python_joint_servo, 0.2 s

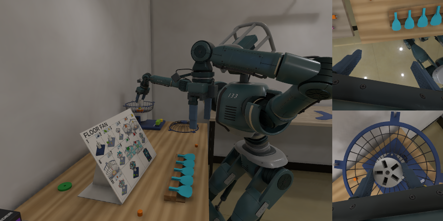R joints 113 74 -105 47 -101 77 -157, 454 -745 213, 26 -33 -91, -77 -63 1, 58. L joints 150 56 -123 105 -56 101 -2, 380 291 330, 0 -1 -100, -71 -71 0, 110. Torso joints 298. Base. Camera 635 856 507, -24 -94 -23, -97 25 0
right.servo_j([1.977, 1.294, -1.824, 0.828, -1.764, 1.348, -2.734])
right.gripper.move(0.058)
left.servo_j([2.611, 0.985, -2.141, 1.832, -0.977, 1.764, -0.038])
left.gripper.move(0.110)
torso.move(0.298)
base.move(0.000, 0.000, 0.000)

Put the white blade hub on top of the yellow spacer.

right.servo_j([1.974, 1.296, -1.823, 0.826, -1.758, 1.349, -2.738])
right.gripper.move(0.048)
